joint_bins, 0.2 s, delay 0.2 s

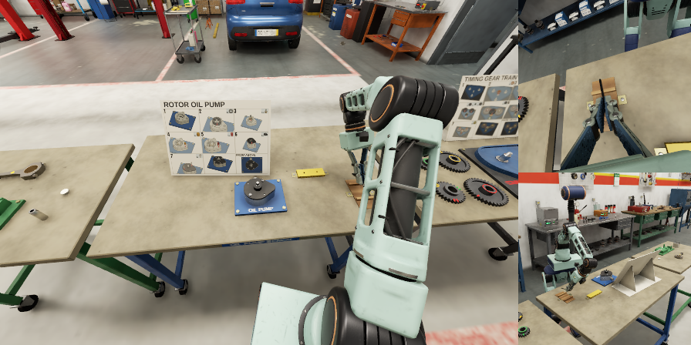R joints 7 51 7 69 -27 92 -15, 514 -130 72, -49 -35 -80, -39 91 -15, 4. Torso joints 317. Base. Head 12 48. Camera -2 151 601, 65 14 -74, 21 -98 0

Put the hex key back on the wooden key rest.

129 133 127 122 128 129 127 0 128 128 128 128 128 128
